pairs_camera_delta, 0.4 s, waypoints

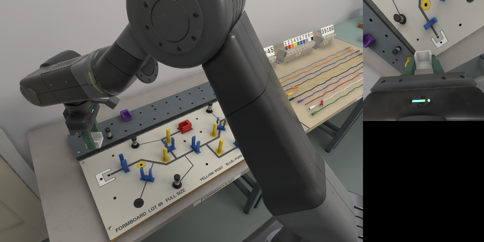R -257 52 646, -2 72 69, 2 69 -72, 39. Base. Camera 591, 2 -72 -69

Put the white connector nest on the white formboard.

position x=+19 y=+45 z=-20 rotation rx=+0.3 ry=-12.7 rz=-12.3 grip=-10 | base forward=+0 left=+0 turn_left=+0.0
